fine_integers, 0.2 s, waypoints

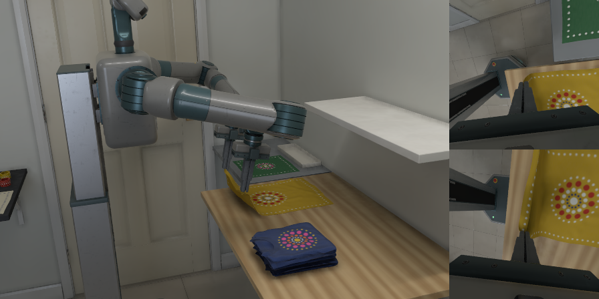R 419 -102 111, -21 0 -98, 98 0 -21, 2. L 418 156 112, -21 0 -98, 98 0 -21, 2. Base. Camera -31 -1631 764, 23 92 -30, 97 -26 -5
41895,-10163,11081,-21088,-21129,2159,178,41831,15628,11158,-21083,-21120,2226,188,0,0,0

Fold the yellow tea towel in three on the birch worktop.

45322,-10164,12000,-20954,-21005,2462,0,45272,15634,12138,-20972,-20984,2470,94,-21,8,1
